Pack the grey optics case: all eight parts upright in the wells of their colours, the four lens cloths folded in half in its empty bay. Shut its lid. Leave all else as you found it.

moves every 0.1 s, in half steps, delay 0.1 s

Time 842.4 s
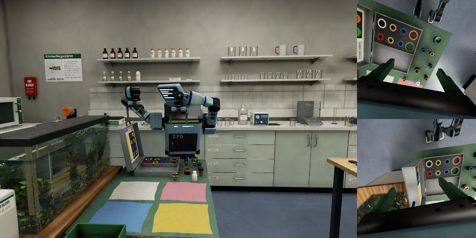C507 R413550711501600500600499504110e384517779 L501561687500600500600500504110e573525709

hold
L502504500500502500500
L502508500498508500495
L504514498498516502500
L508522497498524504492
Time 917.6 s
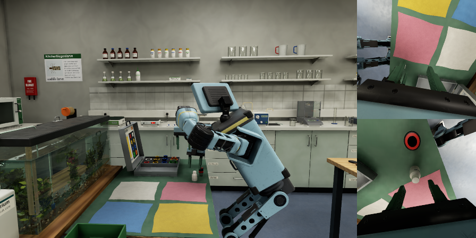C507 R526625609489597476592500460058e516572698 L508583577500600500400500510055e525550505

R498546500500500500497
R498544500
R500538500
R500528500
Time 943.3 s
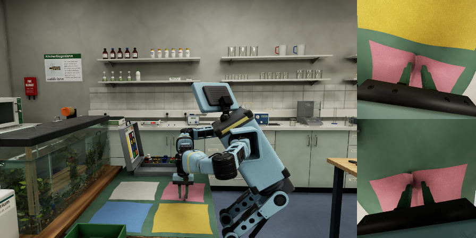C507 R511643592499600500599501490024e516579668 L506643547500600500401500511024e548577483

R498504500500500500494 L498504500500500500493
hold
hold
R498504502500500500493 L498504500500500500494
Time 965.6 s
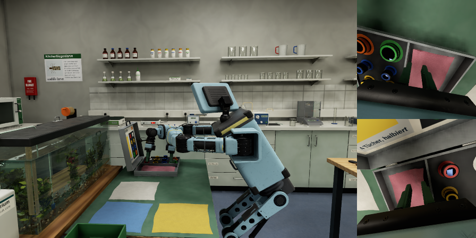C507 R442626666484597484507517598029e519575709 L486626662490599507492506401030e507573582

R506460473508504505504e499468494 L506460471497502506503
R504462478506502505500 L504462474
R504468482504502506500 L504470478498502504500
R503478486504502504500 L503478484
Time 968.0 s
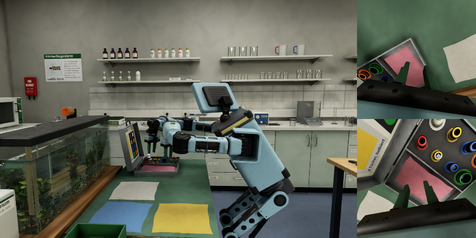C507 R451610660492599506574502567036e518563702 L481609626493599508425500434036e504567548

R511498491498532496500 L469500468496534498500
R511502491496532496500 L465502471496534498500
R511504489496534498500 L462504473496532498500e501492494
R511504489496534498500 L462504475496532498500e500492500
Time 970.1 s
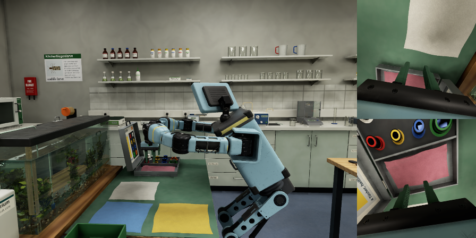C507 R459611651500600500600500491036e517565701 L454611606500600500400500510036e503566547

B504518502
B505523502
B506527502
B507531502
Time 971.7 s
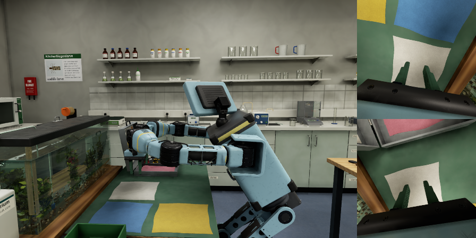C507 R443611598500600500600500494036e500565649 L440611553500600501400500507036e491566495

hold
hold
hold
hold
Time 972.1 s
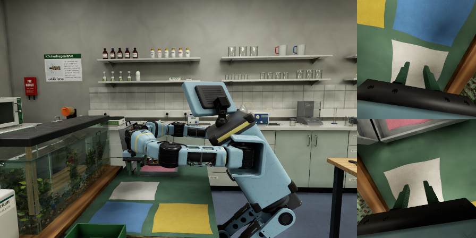C507 R442611597500600500600500494036e499565649 L439611552500600501400500507036e490566494

hold
R496510500 L496510500
R492522503 L492522501
R484540503 L486540503
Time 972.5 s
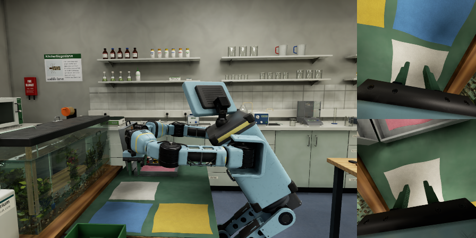C507 R442613597500600500600500494036e499566648 L439612552500600501400500506036e490568495

R476554502500498500500 L480554502500498500500
R472562502 L478562502
R474564504500498500500 L478564504500498500500
R480560504 L482562504
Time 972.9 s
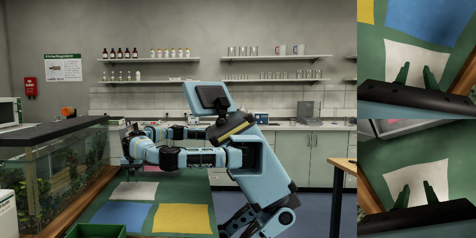C507 R437625597500600500600500495036e498573644 L435624552500600501400500506036e490574499

R486556501500498502500 L488558501500498500500
R490550501 L494550501
R496544500 L496542500
R498534500500500500500e500510496 L498534500e500510504
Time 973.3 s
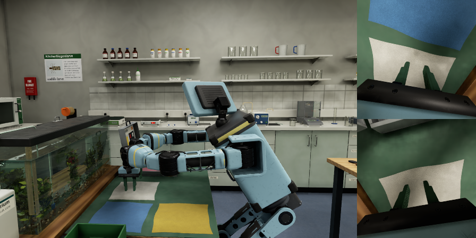C507 R434637598500600500600500496036e498579641 L433636553501600500400501505036e490580501

R498526502 L500526500
R500520500 L500520500
R502516500 L500516500
R500510500 L500512502
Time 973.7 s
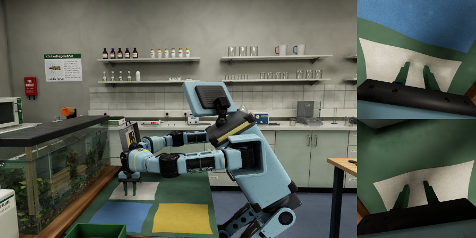C507 R434642598500600500600500496036e498580641 L432642552500600500400500504036e490582502

R500508500 L500508502
L500504500
hold
hold
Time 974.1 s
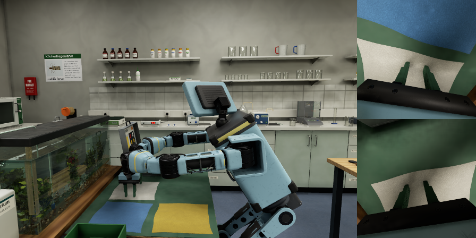C507 R434643598500600500600500496036e498581641 L432643552500600500400500504036e490582502

R500504500500500500495 L500504500500500500495
hold
hold
hold
R498504500500500500492 L500504500500500498492
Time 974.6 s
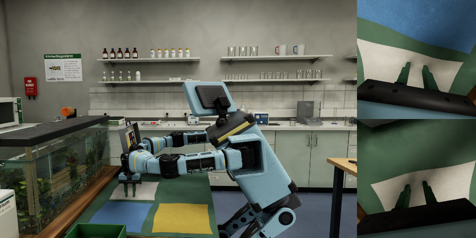C507 R434643598500600500600500496031e498581641 L432643553500600500400500504031e490582502

hold
hold
hold
R498504500500500500493 L500504500500500500493
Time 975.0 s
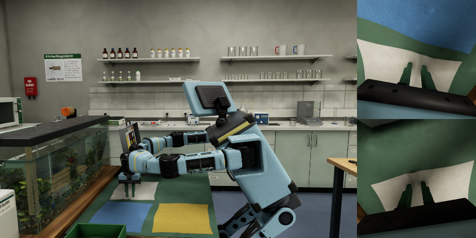C507 R434643598500600501600500496024e498581640 L432643553500600500400500504023e490582502

hold
hold
hold
R500504500498500500493 L502504500500500498493
hold
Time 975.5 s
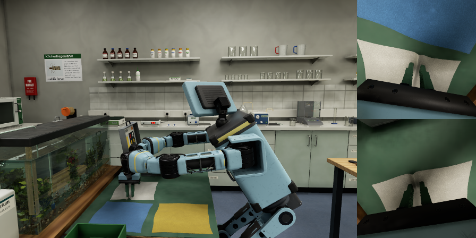C507 R434643598500600500600500496012e498581640 L432643553500600500400500504011e490582502

hold
L500504500500500500500
R498504502500500500494 L500504500500500500495
R498504502500500500495 L500504500500500500495
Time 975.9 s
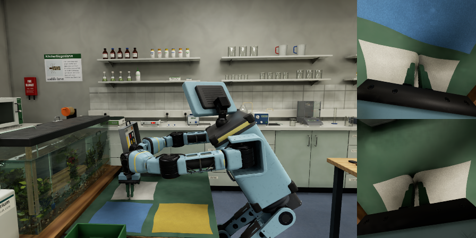C507 R434643598500600500600500496005e498581641 L432643553500600500400500504004e490582502

R500504502500500500495
hold
hold
hold
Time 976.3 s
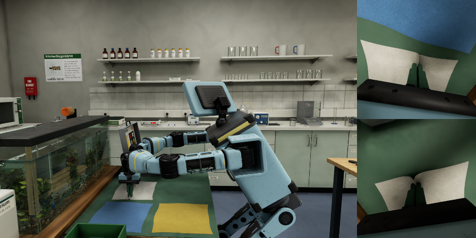C507 R434643598500600500600500497002e498581641 L432643553500600500400500504002e490582502

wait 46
R500500502 L502498498
R500492502 L502492498
R500478502 L500478500
R500466500 L500466500
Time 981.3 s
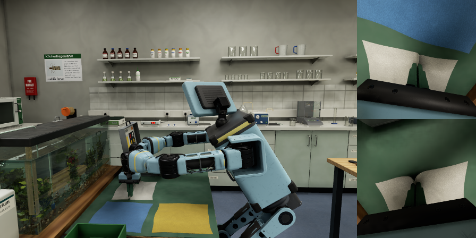C507 R434641598500600500600500496002e498580641 L432641553500600500400500505002e490581501

R500458500 L500456498
R500454500 L500452498
R500450502 L500452498
R500450500 L500452498
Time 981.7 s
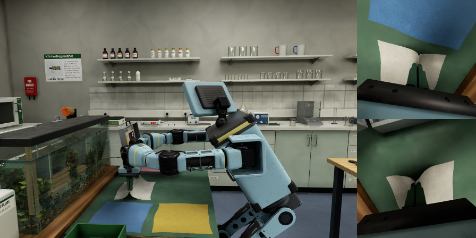C507 R434631598500600499600500496002e498575642 L432631553500600500400500504002e490576501

R500450500502498500500 L504448498500498500500
R502448500 L506448499e498468498
R502446500500496500500 L508446499500496498500e502466496
R502444502500494500500e500466498 L512446499500492498500
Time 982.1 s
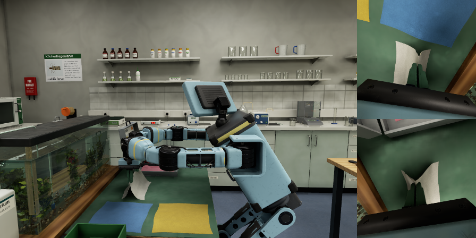C507 R434619598500600500600500498002e498569642 L433619552500600501400500502002e490570500

R504448500500490500500e502464500 L516448499500492500500
R504448498502488500500e504472496 L520448500500490500500
R504456498502482500500e501476492 L532456503500482500500
R504464496502474502500 L541462509500474500500
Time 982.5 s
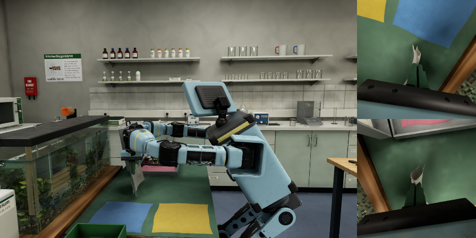C507 R435608597500600501600500508002e498563641 L438608553500600501400500493002e490565496

R505476494502470502500 L547474512500470498500
R505486494502468500500 L549486512500468498500
R503490494502466500500 L551490514500466500500
R503492494502466502500 L551490514500466500500
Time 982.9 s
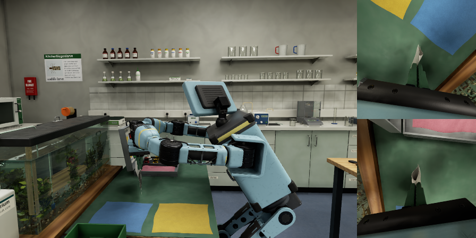C507 R436604596499600502595500532002e498561640 L449604556500600501405500469002e491563492

R505490494502468502500 L551490514500468500500
R505490494502468502500 L551490514502468500500
R505492492502466502500 L551490514502466498500
R505492492502466502500 L549492514502466498500e501492494
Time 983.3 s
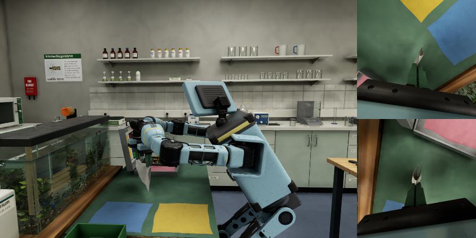C507 R437602594497600503584501555002e499560640 L460602559499600501416500446002e492563489

R503492492502468500500e502492498 L548492516500466500500e502486498
R503494490502468500500 L544494516500468500500
R503492484502468502500 L538494517502468500500
R502498480502466502500 L534498517500466498500
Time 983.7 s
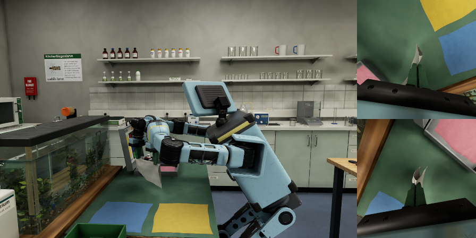C507 R438601592496600504568500574002e499559639 L470600562498600502432500427002e492561489

R500498478500466504500 L528496518500466498500
R500498478500468504500 L526498520500468500500
R500500478500468502500 L524498520502468500500
R500500474502466502500 L522500520502468500500
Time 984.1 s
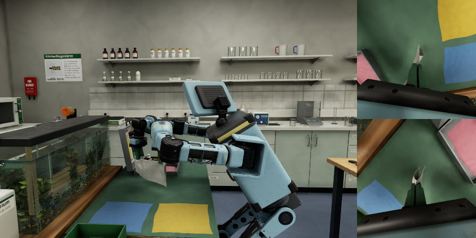C507 R438600587493600503547501588002e498559637 L476600566498600501453500412002e492560491

R500500474502468502500 L520500520500468500500
R500500474500468504500 L520500520500466500500
R500500476500468504500 L520500520500468500500e501486516
R502500476500468502500 L520500520500470500500
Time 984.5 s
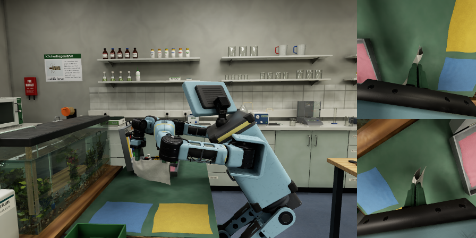C507 R438600581491600502524500597002e498559633 L480600571498600501476500403002e491558495

R500500478500474502500e501492486 L517500517500474500500e501494508
R498500482500480502500 L513500513500478500500
R499498488500486502500 L509500509500486500500
R499500494500490502500 L506500505500492500500
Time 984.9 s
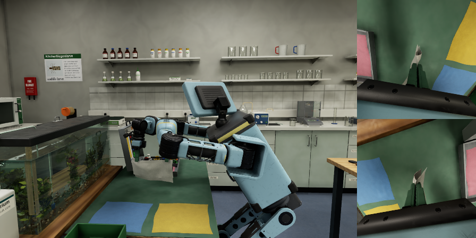C507 R438600577490599501507500600002e498558631 L483600574497600500492500400002e491557498

hold
R498502500500500500500
hold
hold
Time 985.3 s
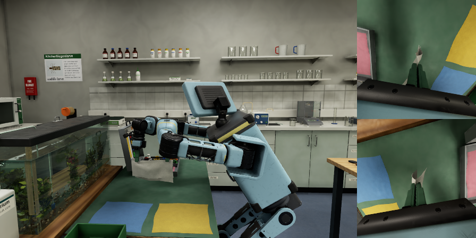C507 R438600577490599500505500600002e498558630 L483600574497600500494500400002e491557498

hold
hold
hold
hold
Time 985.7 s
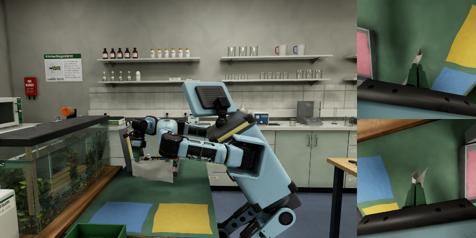C507 R438600577490599500505500600002e498558630 L483600574497600500494500400002e491557498

B500497500
R498500502 B500493500
B500488500
R498500504 B500483500
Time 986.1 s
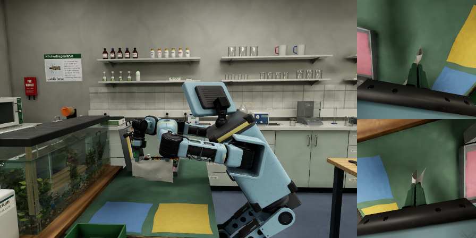C507 R438600580490599501505500600002e498558633 L483600577497600501494500400002e491557501

L502500502 B500479500
B500475500
B500471500
B500468500
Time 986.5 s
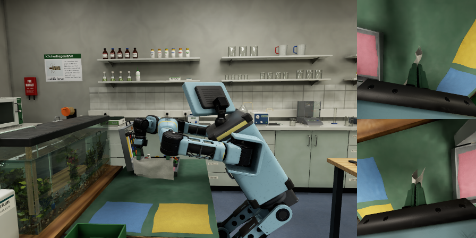C507 R439600590490599501505500600002e499558644 L484600588497600501494500400002e492557512

B500467500
B501465500
B501464499
B500463499
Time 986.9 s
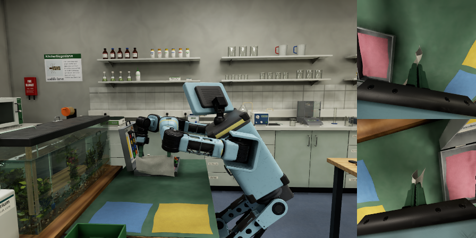C507 R440600606490599501505500600002e500558659 L485600603497600500494500400002e493557527

B500464500
B500466500
B500468500
B500470500
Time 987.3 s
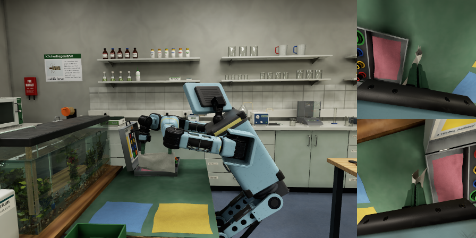C507 R441600621490599500505500600002e501558675 L486600618497600500494500400002e494557542

B500473500
B500477500
B501482500
B501487500
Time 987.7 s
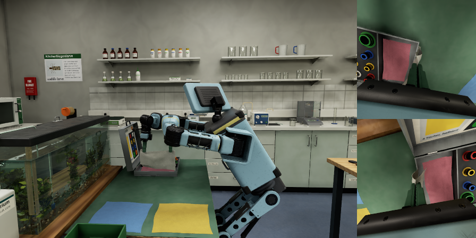C507 R441600632490599500505500600002e501558685 L486600629496600500494500400002e494557553

B500492500
hold
hold
hold
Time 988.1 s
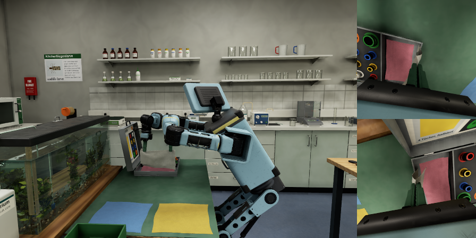C507 R442600634490599500505500600002e502558687 L487600631496600500494500400002e494557555

hold
hold
hold
hold
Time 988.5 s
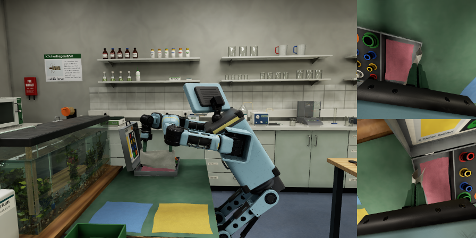C507 R441600634490599500505500600002e501558687 L486600631497600500494500400002e494557555

R500500500500500500500 L500500500
L500500500500500500500
hold
hold
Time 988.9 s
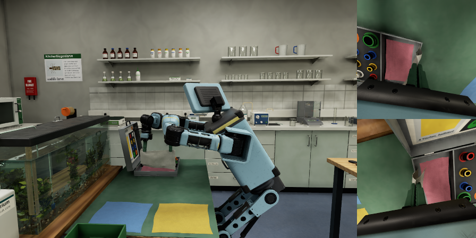C507 R442600634490599500505500600002e501558687 L486600631496600500494500400002e494557555

hold
hold
hold
hold
hold
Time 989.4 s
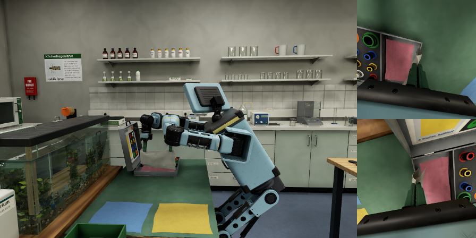C507 R442600634490599500505500600002e501558687 L486600631496600500494500400002e494557555

R496504502 L498504500
R492510503 L494510502500500498500
R486518505500500498500 L486518505
R483524509 L482524506500502498500
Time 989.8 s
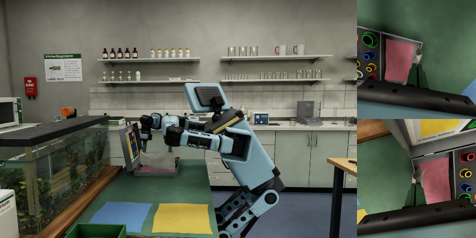C507 R440602634491600500505500600002e501559686 L485602631497600500494500400002e494558555

R485530509 L487530507
R489534509500502500500 L491534509500500498500
R495534512498502500500 L497536512
R497532516 L499534516
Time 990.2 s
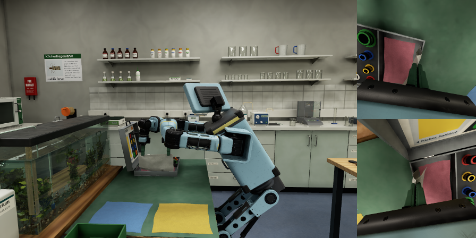C507 R438609637491600500506501600002e501563687 L483609633498600500494500400002e493563557

R500528522496500500500 L502528522498500500500
R502526524494500501500 L504526526
R502524526 L502526528496500500500
R502524528496500500500 L502526528
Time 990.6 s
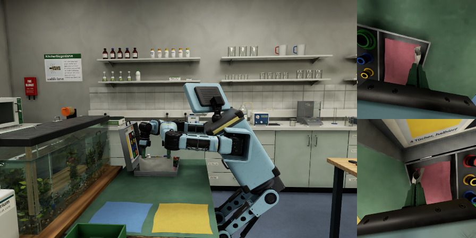C507 R438615642491600497506504600002e501568695 L483615638498600498494498400002e493566563

R500524528494500501500 L504524528498500500500
R500524526494500501500 L504524528498500500500
R500526526494500501500e505510534 L502524528496500500500
R500524528494500502500 L502524526
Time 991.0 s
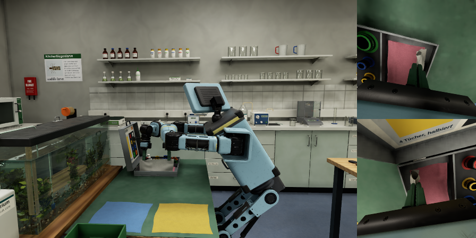C507 R438621648491599493506508599002e502571702 L483621644498600496494496400002e493568570

R502524528494500502500 L504526528498500500500
R502524526494500501500 L504526528496500500500e505504536
R500524526494498501500 L502524528
R500524528494500501500 L502522528498500500500
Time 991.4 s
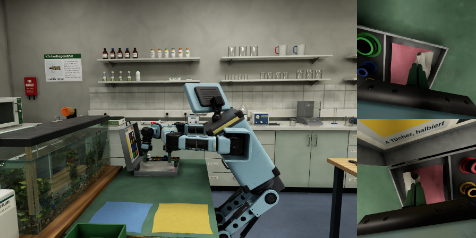C507 R439626654490599488506512599002e503574710 L483626650498600494494493400002e494570577

R500526528494500501500 L504524528496500500500
R500524526494500501500 L504524528
R500524528494500501500 L504526528498500498500
R500524526494500502500 L502526528496500498500
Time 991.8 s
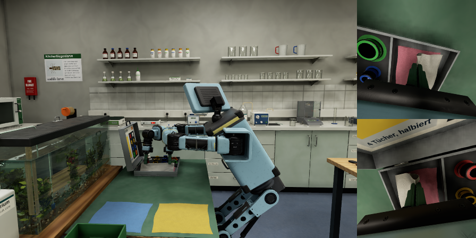C507 R439632660491598484506517598002e505578716 L484631656498600491494491401002e496573585

R500524526494500502500 L502524528
R500524528494500501500 L504522528498500500500
R500518526 L504520526498500500500
R500514524498500500500 L504516524
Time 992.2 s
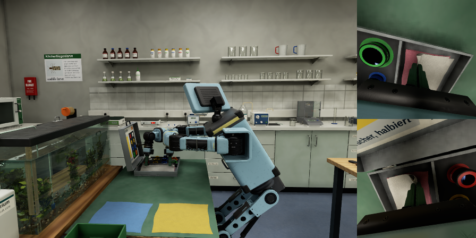C507 R440637666490598480506520598002e508582721 L484636662498599489494489401002e498576592

R499508516 L504508518
R499504510 L503504512
R498500504
hold
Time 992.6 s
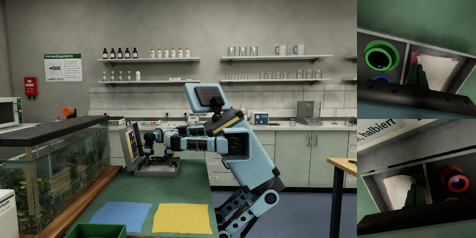C507 R440638668490598480506521598002e509583723 L484638665497599489494488401002e500577595

hold
R498500500500500500510 L502500502502500500506
R498500500500500500512 L502500502506500499512
hold
L498498500502500500514
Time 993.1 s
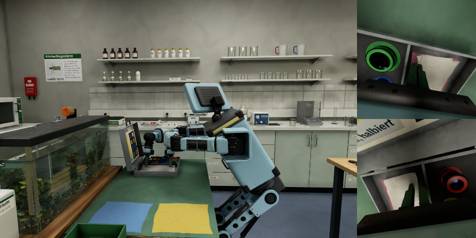C507 R439638669491598480506521598014e509583723 L485638665497600491494491401002e499577594

R500492502 L500492504
R501482506500500502504 L501482506500500500516
R501474510 L501474508
R503468508500500500504e503478510 L501468508500500500504e504498504
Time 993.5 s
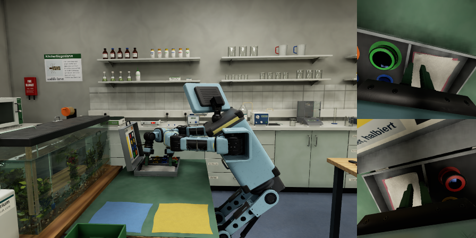C507 R439636669490597480506521598018e509581724 L485635666498600491494491401018e499575595

R504460498504504502500 L501460492504504504500
R505452484508508505506 L504452474508506505506
R510444471511510507500 L504444457511508507500
R511440469513512507503 L506440451511512507503
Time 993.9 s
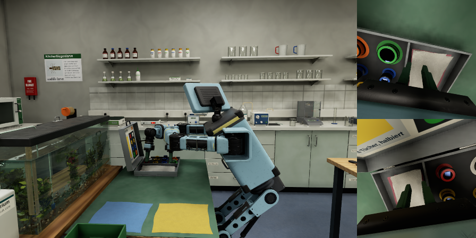C507 R440626668486598484509517598028e509575724 L485626663494600496491495401028e496572586

R516446475512520503500 L505446445509520507500
R522460478508526499500 L507458439504526504500
R527472486506530496500 L505470439500530500500
R529482489503532492503e497478492 L505480443500532498503e495486438
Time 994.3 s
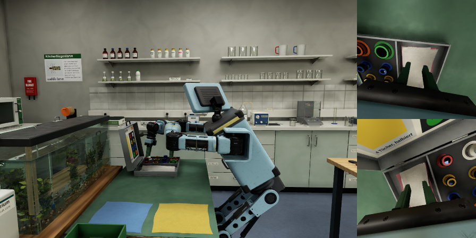C507 R444615662483598494525510596031e507569721 L487615650490599503475500403031e493569571

R529486491501532492500 L505486445498534498500e497488438
R527486490501532494500 L505488443498534498500
R527486492503532492500 L507486445498532498500
R529486491503532492503 L505486445498532498503
